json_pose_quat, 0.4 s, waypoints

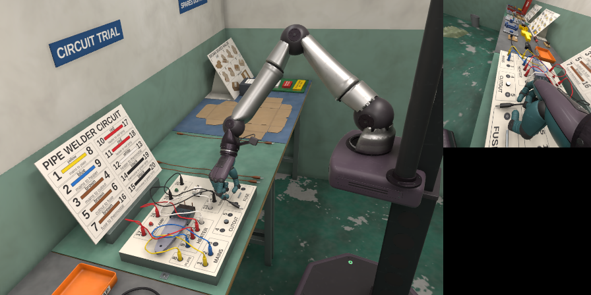R 429 275 855, -27 6 -96, 21 98 0, 10, tips 18 29 106, 18 65 108, 6 43 75, -10 40 66, -22 39 59. Base. Camera -59 1083 1591, 46 -73 -50, -86 -50 -7
{"arm": {"position": [0.429, 0.275, 0.855], "rotation": [0.138, -0.106, -0.985, -0.013], "gripper": 0.010, "thumb": [0.018, 0.029, 0.106], "index": [0.018, 0.065, 0.108], "middle": [0.006, 0.043, 0.075], "ring": [-0.010, 0.040, 0.066], "little": [-0.022, 0.039, 0.059]}, "base": [0.000, 0.000, 0.000]}

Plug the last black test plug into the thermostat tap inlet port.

{"arm": {"position": [0.411, 0.284, 0.846], "rotation": [0.168, 0.041, -0.985, 0.008], "ring": [-0.010, 0.041, 0.065], "little": [-0.021, 0.039, 0.059]}, "base": [0.000, 0.001, 0.000]}
